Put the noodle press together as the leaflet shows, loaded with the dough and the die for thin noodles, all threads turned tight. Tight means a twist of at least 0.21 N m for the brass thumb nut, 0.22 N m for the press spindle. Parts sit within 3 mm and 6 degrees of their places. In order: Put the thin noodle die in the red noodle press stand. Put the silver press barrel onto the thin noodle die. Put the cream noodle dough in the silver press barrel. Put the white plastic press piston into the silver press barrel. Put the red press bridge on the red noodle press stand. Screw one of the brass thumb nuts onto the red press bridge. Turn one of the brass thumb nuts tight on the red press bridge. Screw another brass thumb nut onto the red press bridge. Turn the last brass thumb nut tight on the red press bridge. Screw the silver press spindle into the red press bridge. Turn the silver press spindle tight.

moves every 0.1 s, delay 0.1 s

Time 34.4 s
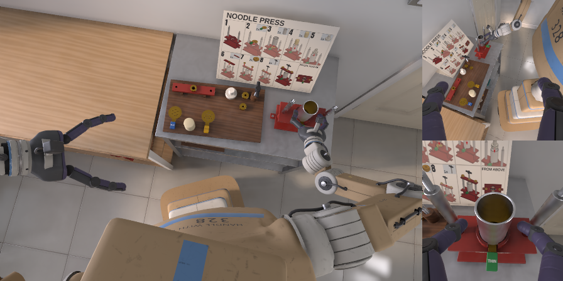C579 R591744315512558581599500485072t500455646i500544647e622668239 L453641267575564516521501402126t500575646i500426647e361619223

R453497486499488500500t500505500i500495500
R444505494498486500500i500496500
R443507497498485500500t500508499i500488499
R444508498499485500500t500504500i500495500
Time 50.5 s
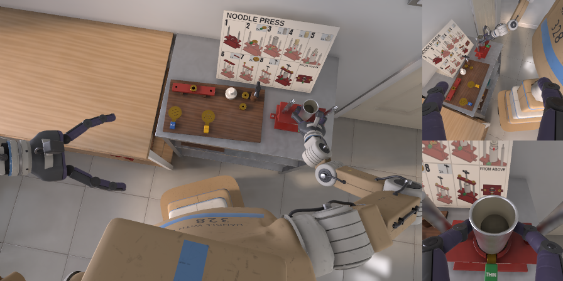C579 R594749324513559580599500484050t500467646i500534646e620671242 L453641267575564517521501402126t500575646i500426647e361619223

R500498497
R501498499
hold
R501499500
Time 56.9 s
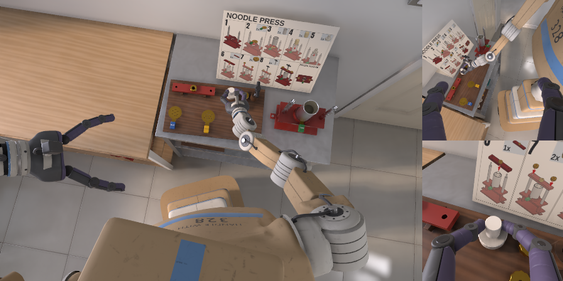C579 R524773352485558580598500518018t500483646i500518646e560696261 L452641267575564517521501402126t500575646i500426647e361619223

Rt500526486
Rt500526486i500461478
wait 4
R502498500
hold
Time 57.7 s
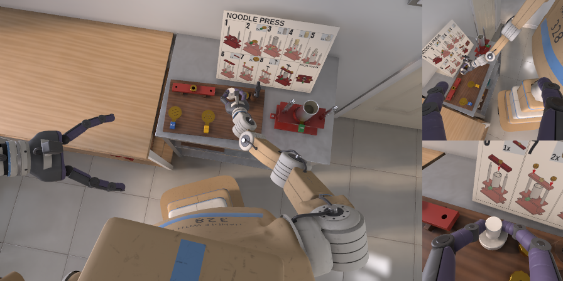C579 R524773352485558580598500518017t500484645i500518646e560695261 L452641267575564517521501402126t500575646i500426647e361619223

hold
hold
R501489499
R501479499
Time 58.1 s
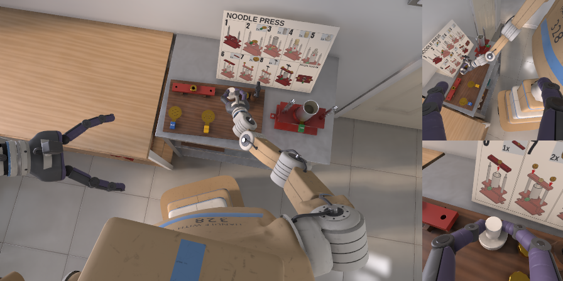C579 R524772352485558580598500518017t500484645i500518646e561696261 L452641267575564517521501402126t500575646i500426647e361619223

R502465499500502500500e531498499
R502454498499504500500e531496501
R503447498499506500500e528495501
R507444496500506500500e524494501
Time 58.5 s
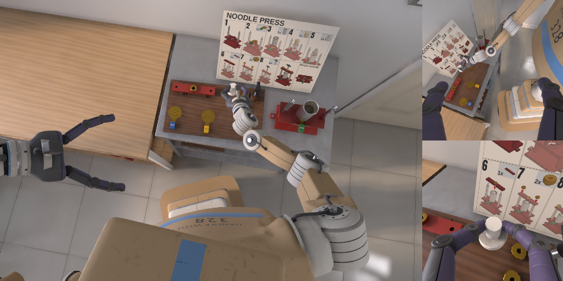C579 R525755352490559580599500513017t500485645i500518646e574694260 L452641267575564517521501402126t500575646i500426647e361619223

R517448492500507500500e526493499
R527452488500507500500e530492496
R536460485500507500500e533491494
R541465483500507500500e535488492
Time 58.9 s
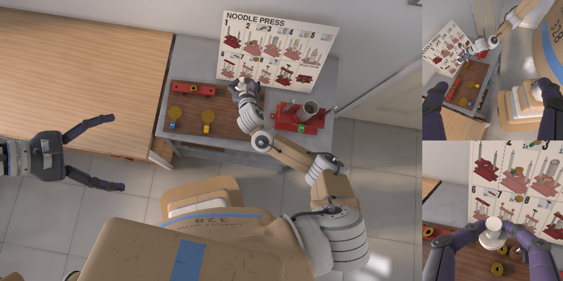C579 R534735348497559581600500503017t500485645i500518646e587691259 L452641267575564516521501402126t500575646i500426647e361619223

R545469482500507500500e536486491
R546470481500507500500e536483490
R547472480500508500500
R547472480501508500500
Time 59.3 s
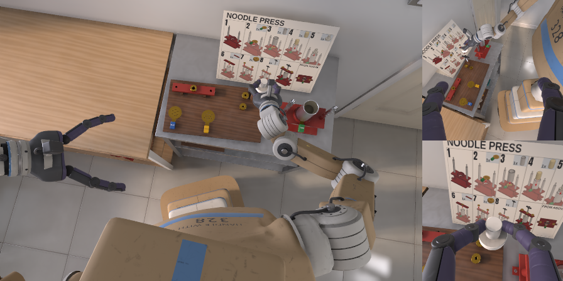C579 R553723340505559580600501494017t500485645i500518646e603684254 L452641267575564516521501402126t500575646i500426647e361619223

R546473481501508499500
R547473481500508499500
R548473481500508499500e536465480
R548474481501507500500e535462476
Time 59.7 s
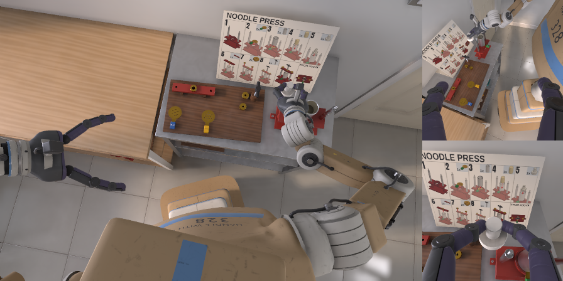C579 R572713332513559580599500484017t500485645i500518646e618672247 L452641267575564516521501402126t500575646i500426647e361619223

R548480480501507500500e528468467
R547492479500507500500e517483460
R537515483500507499500e495518460
R526535489501507499500e479540470
